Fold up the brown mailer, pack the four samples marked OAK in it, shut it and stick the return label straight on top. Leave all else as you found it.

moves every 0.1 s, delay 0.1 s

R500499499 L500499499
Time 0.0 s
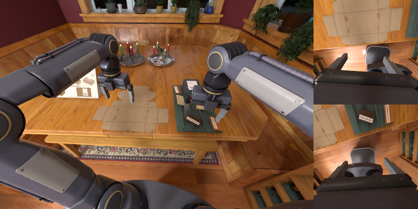C545 R543591320500600500598500478110e577536250 L458593348500600500597500478110e430538274 E513545

B502503501
B507510504
B514520509
B521529513
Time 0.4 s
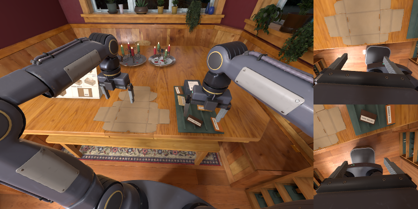C545 R543591321500600500598500478110e577536249 L458592348500600500597500478110e431538275 E513545

B527537516
B531544519
B534549521
B535550522
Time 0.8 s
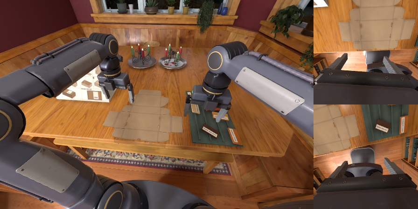C545 R543591320500600500598500478110e579536247 L458593348500600500597500478110e433538273 E513545

B537552522
B536551522
B533548521
B529542518
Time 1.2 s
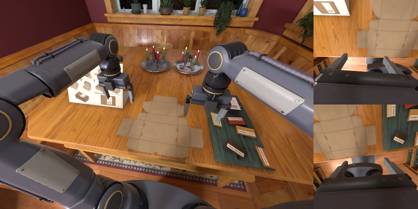C545 R543591320500600500598500478110e579536247 L458593348500600500597500478110e433538272 E513545

B524533514
B518525511
B512516507
R501500498 B505507503
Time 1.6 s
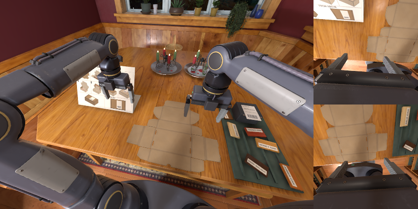C545 R543591320500600500598500478110e578536248 L459593347500600500597500478110e432538273 E513545

hold
hold
hold
hold
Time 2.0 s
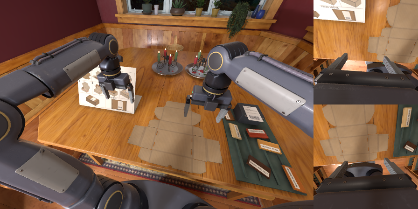C545 R543591320500600500598500478110e577536250 L458592348500600500597500478110e430538275 E513545

L500499499 E491500
R501499498 E468501
E436502
E410503
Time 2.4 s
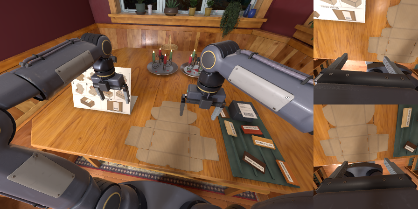C545 R537591323500600500599500485110e575536255 L450592344500600500599500485110e427538269 E509545

E401503
E414503
E445502
hold
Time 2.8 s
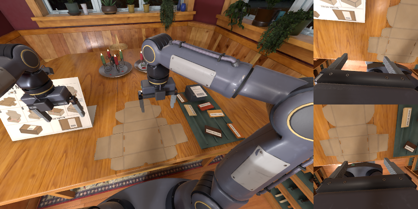C546 R498590330500600500597500524110e560536282 L409592316500600500597500524110e417537238 E486546

hold
hold
hold
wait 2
R506509510500500500460 L516508507507514497480
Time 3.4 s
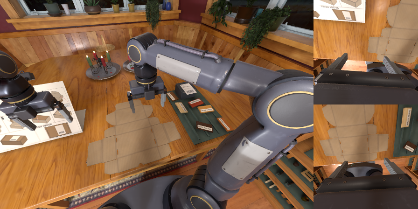C546 R492590330500600500596500530110e556536285 L405592311500600500596500530110e417537233 E483546

R511519521500500500460 L532516515513528493500
R514523526500500500460 L538519518516533492500
R514522525 L537518518516532491500
R514523524501500500460 L537518518516532491500
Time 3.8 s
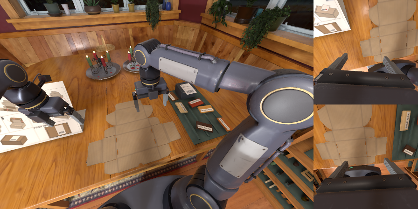C546 R495597337500600499595500530105e556537288 L415598316510599513599490496108e417537230 E483546

R513522524501500500460 L537518518517533491500
R513522525500500500460 L538518517517533491500
R513522525500500500460 L538519518516533491500
R513521524501500500460 L536518518516532492500
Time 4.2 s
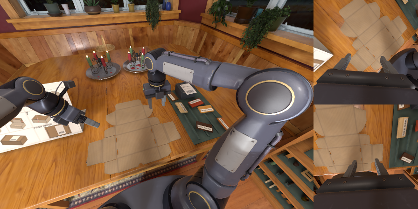C546 R501608349500600499595500530047e554538292 L431606324534591526583485446090e417537233 E483546

R513522525501500500467 L537519518517533492500
R513522525 L536518517516532491500
R513520523 L534517516515530492500
R508512513 L521510510510518495500
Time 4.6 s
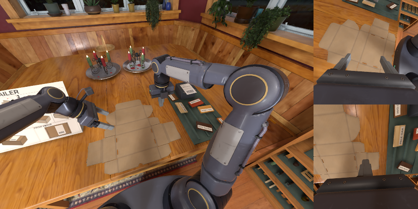C546 R507618360500600500595500530000e552540299 L447615332557579523545494411090e413540246 E483546

hold
hold
hold
hold
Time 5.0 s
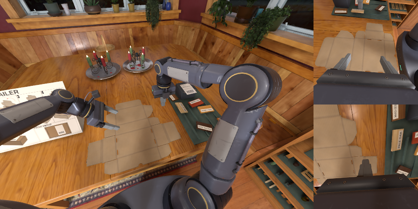C546 R509621363500600500595500530000e552541301 L453618335564574520530500405090e411542252 E483546

hold
R500499499
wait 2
R500501499 L501502499
R500506499e500508500 L501507499e499508502
R500515499e500516500 L500515499e499517501
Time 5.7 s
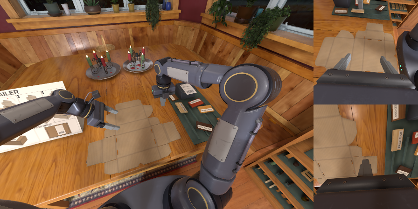C546 R509621363500600500595500530000e552541301 L453618335564574520530500405090e411541252 E483546

R501522499e500521501 L500522499e499522502
R500524499e500521501 L500524499e499522503
R500523499e500521501 L501523499e500522503
R500520499e500520500 L500520499e500520502
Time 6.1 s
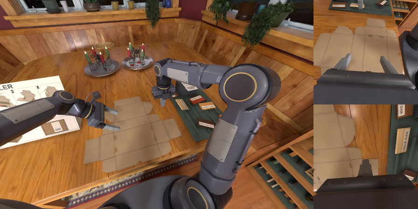C546 R509622363500600500595500530000e552540301 L452619335564574520530500405090e411541252 E483546

R501519499e500520500 L500519499e500520501
R501519499e500520500 L500519499e500521501
R500518499e500520500 L501518499e500521501
R500514499e500520499 L501515499e501520499
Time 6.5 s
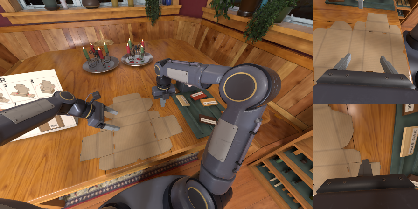C546 R509622363500600500595500530000e552540301 L453620335564574520530500405090e411541252 E483546

R500507499e500514499 L500507499e501514499
hold
hold
hold
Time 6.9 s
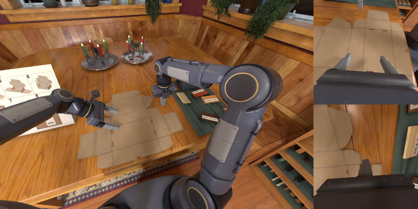C546 R509620363500600500595500530000e552541301 L453617335564574520530500405090e411542251 E483546

hold
R500513499 L500516499500501500500
R499524499500500501500 L500530499
R498524499 L500526499
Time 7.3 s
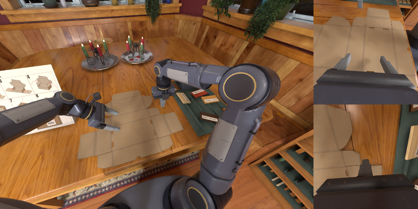C546 R508624363500600500595500530000e551541302 L452622335564574519529500404090e410542253 E483546

R499517499 L500515499
R499512498 L500510499
R498508498 L500509499
R494504498 L500508499
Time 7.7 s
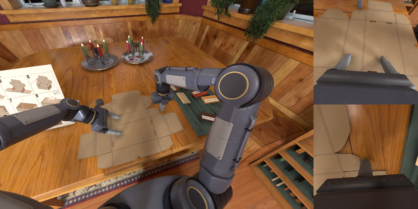C546 R508632363500600500595500530000e550542304 L452629335564574520529500404090e408544257 E483546

R490502497 L500510499
R491499497 L500511499
R496495498
R495488498499500504500
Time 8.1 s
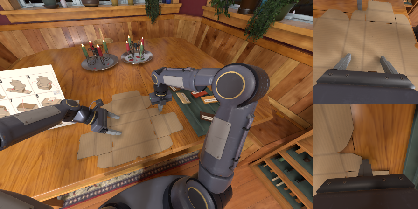C546 R505632363500600500596500530000e549543305 L452630335565573520529500404090e408545258 E483546

R493482497498500507500
R489479496497500511500
R485479495496500514500
R478482493496500512500
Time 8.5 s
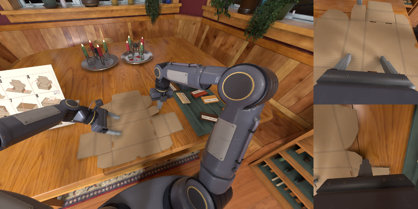C546 R503624362489599497595511529000e551542303 L452630335565573520529500404090e407545258 E483546

R471487491498500507500
R466496489500499500500
R468504490502499494500
R472506491503500491500
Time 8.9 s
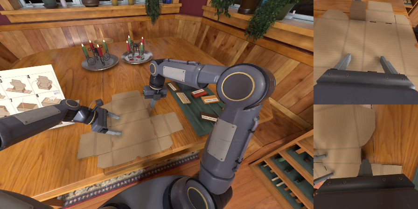C546 R492620358484599495594517530000e550542303 L452629335565573520529500404090e408545258 E483546

R476510492503501490500
R482513494503500492500
R487514496502500494500
R492513497501500496500
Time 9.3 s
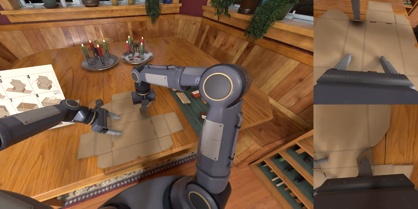C546 R482625355498600500595502530000e540543306 L452629335565573520529500404090e408545258 E483546

R496511499
R497510499
R499509499
hold
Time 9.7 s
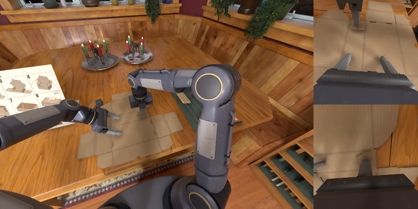C546 R480630355500600500596500530000e536544308 L452630335565573520529500404090e408545258 E483546

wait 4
R500502499
R499492499
R498479498500499500540
R496464491500493500540
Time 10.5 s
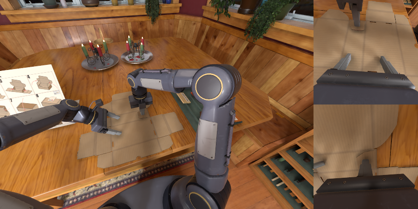C546 R480629355500600500596500530000e536544307 L452629335565573520529500404090e408545258 E483546

R494459481500485500540
R495473467500474500540
R497488456500463500540
R498498451500459500537
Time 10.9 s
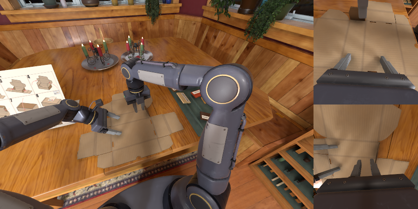C546 R478614346500600500586500551033e540540301 L452629335565573520529500404090e408545258 E483546

R497501450500458500500
R496504450501458499500
R494506449502458499500
R493507448502458500500
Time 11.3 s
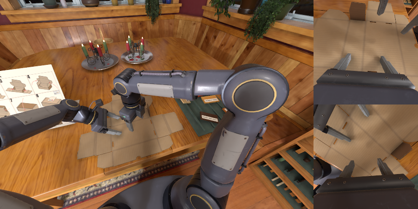C546 R477615325500600501539499592070e547538295 L452629335565573520529500404090e408545258 E483546

R493510451502461500500
R495521458502468499500
R497530468501477499500
R499522482500487500500
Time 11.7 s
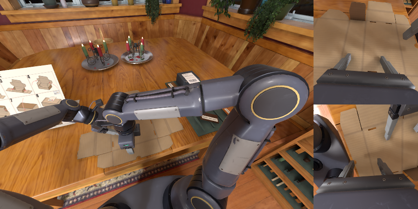C546 R474621304499600505482495598070e548537291 L452629335565573520529500404090e408545258 E483546

hold
hold
R500499500
hold
